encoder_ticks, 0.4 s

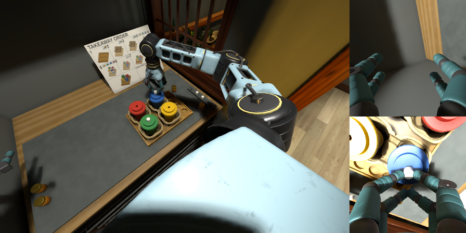R joints 60 56 -58 90 74 -96 4, 510 -326 1006, 0 0 -100, 91 42 0, 11, tips 18 -12 130, 19 15 131, -19 5 128, -19 -5 128. L joints 4 28 3 125 35 -53 -11, 573 246 1129, 91 -28 -30, -23 26 -94, 83, tips 19 50 131, 19 -49 131, -19 -50 131, -19 50 131. Torso joints 788. Base. Head -45 57. Camera 103 -50 1475, 38 -39 -84, -71 -71 0
2730,2682,1388,3073,2885,955,2094,11,18,-12,130,19,15,131,-19,5,128,-19,-5,128,2094,2366,2082,3471,2449,1442,1922,83,19,50,131,19,-49,131,-19,-50,131,-19,50,131,788,0,0,2048,1536,2695

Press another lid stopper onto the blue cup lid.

2713,2678,1382,3065,2874,978,2090,0,19,4,123,19,-10,119,-19,-9,120,-19,9,120,2095,2366,2082,3470,2449,1442,1922,83,19,51,131,19,-49,131,-19,-50,131,-19,50,131,788,0,0,2048,1537,2696
